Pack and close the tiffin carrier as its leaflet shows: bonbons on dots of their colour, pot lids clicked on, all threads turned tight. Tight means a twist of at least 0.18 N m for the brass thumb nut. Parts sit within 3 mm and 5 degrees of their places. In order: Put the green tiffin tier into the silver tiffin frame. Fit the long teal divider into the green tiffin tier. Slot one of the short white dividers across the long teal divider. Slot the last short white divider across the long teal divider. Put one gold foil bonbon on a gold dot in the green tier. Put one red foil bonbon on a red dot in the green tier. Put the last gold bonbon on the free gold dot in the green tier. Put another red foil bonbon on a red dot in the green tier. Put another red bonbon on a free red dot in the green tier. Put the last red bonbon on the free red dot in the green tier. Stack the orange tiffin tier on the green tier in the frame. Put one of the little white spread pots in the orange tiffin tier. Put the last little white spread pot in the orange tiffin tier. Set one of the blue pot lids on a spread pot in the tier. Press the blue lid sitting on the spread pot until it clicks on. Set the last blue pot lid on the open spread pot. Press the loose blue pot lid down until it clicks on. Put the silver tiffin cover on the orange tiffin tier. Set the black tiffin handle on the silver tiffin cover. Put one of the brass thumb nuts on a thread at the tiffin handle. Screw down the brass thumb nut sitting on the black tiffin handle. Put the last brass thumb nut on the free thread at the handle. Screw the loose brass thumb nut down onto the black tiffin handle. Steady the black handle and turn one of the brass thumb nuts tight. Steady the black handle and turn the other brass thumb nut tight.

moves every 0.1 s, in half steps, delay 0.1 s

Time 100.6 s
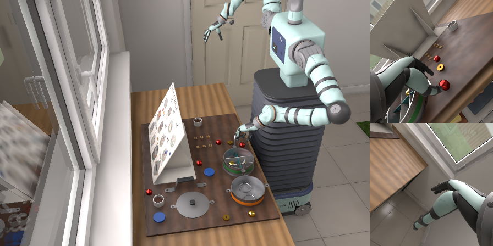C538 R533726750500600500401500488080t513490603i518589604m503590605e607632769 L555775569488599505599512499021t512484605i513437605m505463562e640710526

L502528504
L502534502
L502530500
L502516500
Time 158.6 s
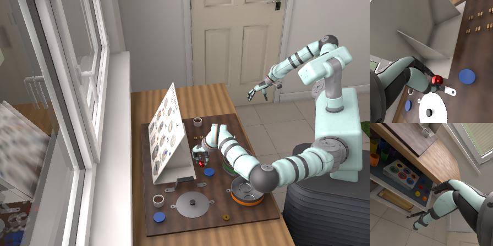C538 R592783667499600500400499506080t513490603i518589604m503590605e673695655 L502759515507599492588490453011t512477605i512444606m505464558e550706439

R502466500e503480508 Le503478510
R502470498e502484506 Le503482508
R502476498e500488504 Le502486506
R502480498500500498500e500490504 L502496498e500490506
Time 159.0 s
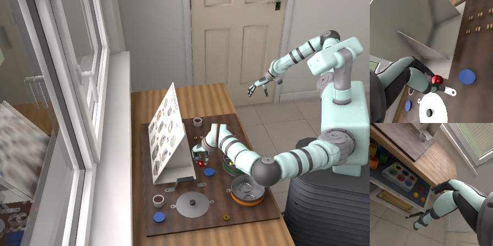C538 R592776667499600500400499506080t513490603i518589604m503590605e674689657 L502759514507599492588490453011t512477605i512444606m505464558e552700441

R500482500 Le502494502
R500486500 L502492498
hold
L502494498
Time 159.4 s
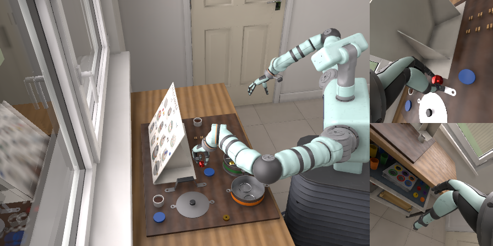C538 R592774668500600499400500506080t513490603i518589604m503590605e674688657 L502759515507599492588490453011t512477605i512444606m505464558e552699441

R502494498
hold
hold
L504488476
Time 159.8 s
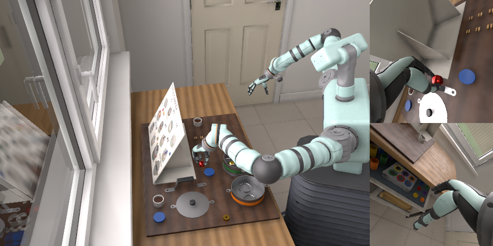C538 R592774667500600500400500506080t513490603i518589604m503590605e674688657 L502759514507599492588490453011t512477605i512444606m505464558e552699441

L509482453
L510480445
L515480453
L531484484500498500500
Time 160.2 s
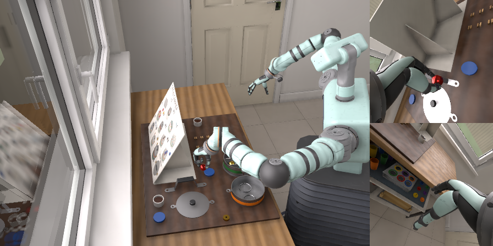C538 R592773667500600500400500506080t513490603i518589604m503590605e674688657 L504755504507599492588490453011t512477605i512444606m505464558e557696432

L551490518
L573494543
L588498554498498498500
L594504555
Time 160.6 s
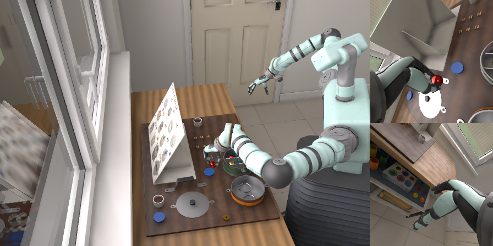C538 R592773667500600500400500506080t513490603i518589604m503590605e674688657 L519755512507599491588490454011t512477605i512444606m505464558e557695434

L592514553500498498500
L586532550500498498500e471506546
L575550543500498498500
L552554528500498498500
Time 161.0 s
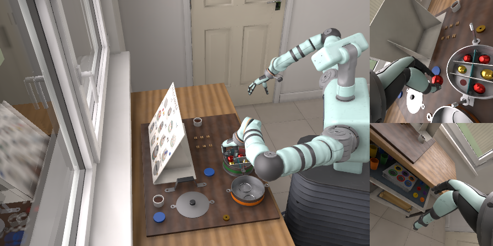C538 R592773668500600500400500506080t513490603i518589604m503590605e674688657 L537762523507599491589489456011t512477605i512444606m505464558e551697444

L527548514
L510526503
hold
hold
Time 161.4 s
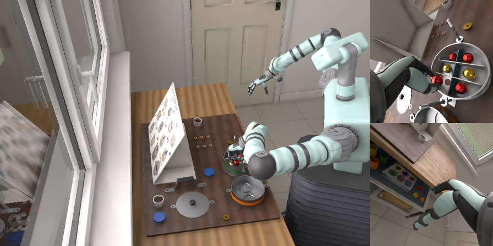C538 R591774668500600500400500506080t513490603i518589604m503590605e674688657 L541769525508599491589488456011t512477605i512444606m505464558e549701447

hold
L502508498
L502520498
L502532498
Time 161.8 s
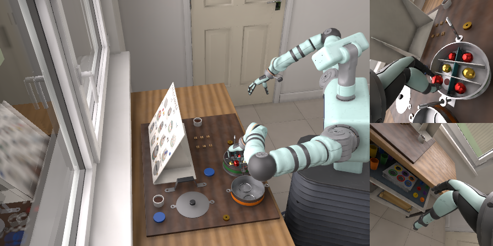C538 R592773668500600500400500506080t513490603i518589604m503590605e674688657 L541771525508599491589489456011t512477605i512444606m505464558e549702447

L500536498
L502532498
L502522498t500496499i501504499
L502510498t500499500i500501500
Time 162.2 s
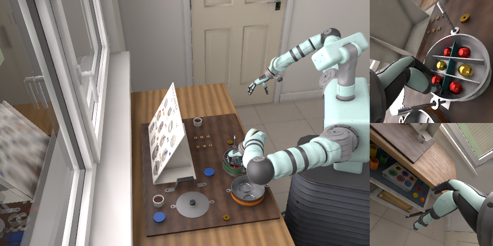C538 R592773667500600500400500506080t513490603i518589604m503590605e674688657 L541779525508599491589488456011t512477605i512444606m505464558e548708448

Lt500501500i500499500
Lt500501500i500499500
Lt500502500i500498500
Lt500503500i500498500
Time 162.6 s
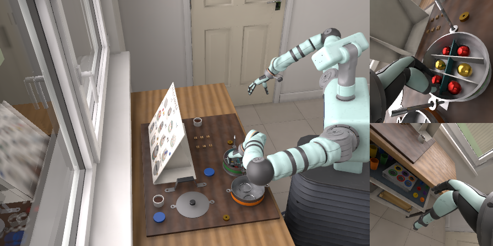C538 R592773668500600500400500506080t513490603i518589604m503590605e674688657 L541779525508599491589489456013t512478605i512443606m505464558e548708448

Li500498500
Lt500503500
Lt500504500
hold
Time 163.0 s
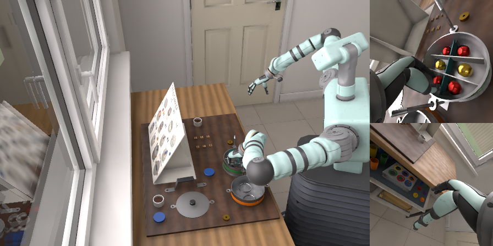C538 R592773668500600500400500506080t513490603i518589604m503590605e674688657 L541779525508599491589489456014t512479605i512440606m505464557e548708448

Lt500504500
Lt500505501
hold
hold
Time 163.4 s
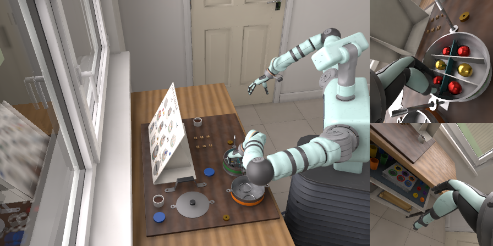C538 R592773668500600500400500506080t513490603i518589604m503590605e674688657 L541779525508599491589489456015t512480605i512440606m505464557e548708448

Lt500505500
hold
hold
hold
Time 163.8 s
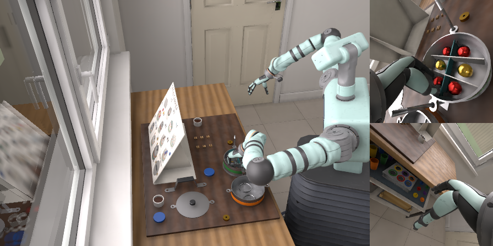C538 R592773667500600500400500506080t513490603i518589604m503590605e674688657 L541779525508599491589489456017t512481604i512440606m505464557e548708448

Lt501504501
hold
Lm500499501
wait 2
Lt502504500
L502494498
L502488498
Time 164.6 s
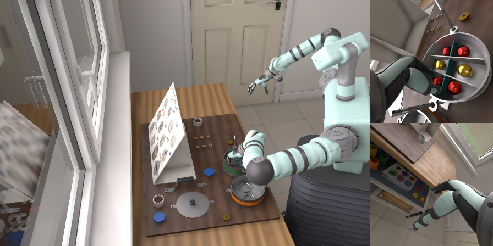C538 R592773668500600500400500506080t513490603i518589604m503590605e674688657 L541779525508599491589489456017t512481605i512440606m505463558e548708448

L502480498
L502472498m500501500
L502462498t500495500i500508499m500500504
L502452498502502498500
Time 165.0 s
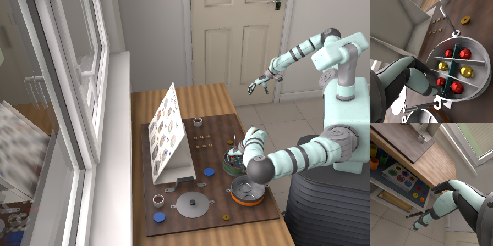C538 R592773667500600500400500506080t513490603i518589604m503590605e674688657 L541773525508599491589489456019t513484605i512441606m506464559e549705447

L502456498502506494500t499494500
L502474496501508492500t500494500i501505500
L502498496501508492500t500495500i501504500
L502522498501506492500t500495499i501504500
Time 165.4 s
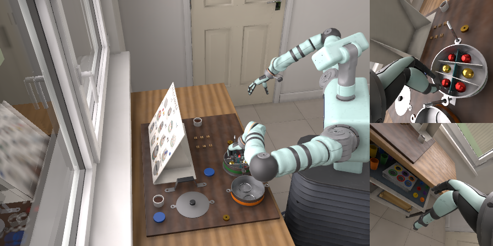C538 R592773667500600500400500506080t513490603i518589604m503590605e674688657 L541768525513599491586485451007t513476605i513449605m505463562e550701444

L502526498t500494500i500505500
Lt500495500i500504500
L502500498500502500500t500496500i500504500
L502498498t500495500i501505500
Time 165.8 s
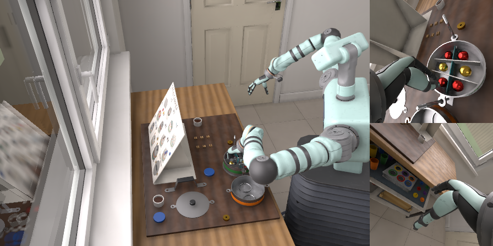C538 R592773667500600500400500506080t513490603i518589604m503590605e674688657 L541772525515598491585483450000t513470605i514454605m505463562e550703444

Lt500495500
Lt500495500
L500504498
L502516498t500495498i501506498m500500499
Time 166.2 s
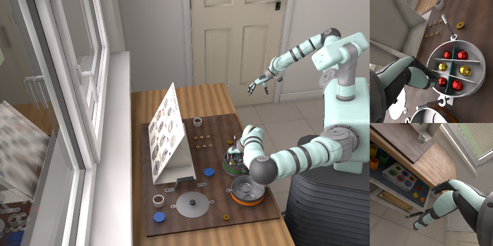C538 R592773667500600500400500506080t513490603i518589604m503590605e674688657 L541772525515598491585483450000t513467605i514456606m505463562e550704444

L502524496t500495498m500500497
L502522496
L502516498m500500497
L502508498m500500498
